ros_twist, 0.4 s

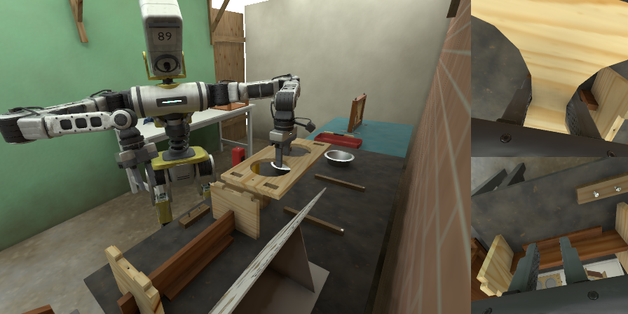R 374 -128 212, 23 12 -97, -50 87 0, 27. L 426 325 224, 0 0 -100, 54 -84 0, 41. Base. Camera 1041 -51 561, -87 29 -40, 33 94 -4

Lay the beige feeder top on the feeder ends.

right_twist: {linear: {x: 0.000, y: 0.000, z: 0.000}, angular: {x: 0.00, y: 0.00, z: 0.00}}
right_gripper: {position: 0.027}
left_twist: {linear: {x: 0.065, y: -0.226, z: 0.026}, angular: {x: 0.00, y: 0.00, z: 0.00}}
left_gripper: {position: 0.031}
cmd_vel: {linear: {x: 0.000, y: 0.000}, angular: {z: 0.000}}
